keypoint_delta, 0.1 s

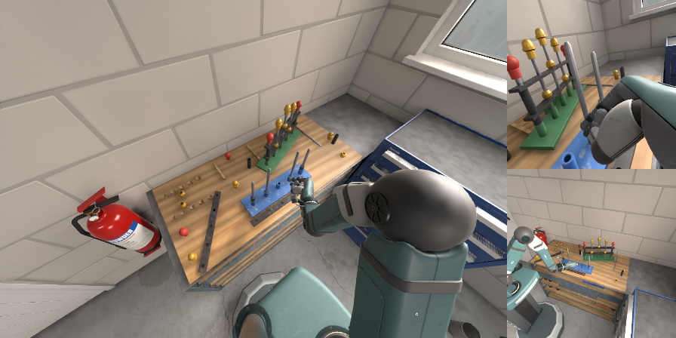R 167 633 390, -52 55 65, 71 -15 69, 0, tips 21 45 81, 17 48 125, 6 44 75. Base. Head 53 54. Camera 763, 0 81 58, 100 0 0

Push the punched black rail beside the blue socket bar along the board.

R490492503510529478508528481i500500500m500500500
